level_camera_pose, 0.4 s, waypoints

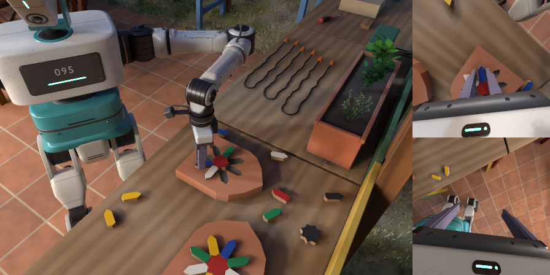R -532 465 495, 0 100 0, -92 0 -39, 128. L -6 738 655, 0 100 0, -19 0 98, 28. Base. Camera 1620, 1 70 72, 100 -1 0
R367616374500600500408500461128 L499685414500600500481500598028 B500500500

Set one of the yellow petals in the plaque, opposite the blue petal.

L481677405500600500481500598040
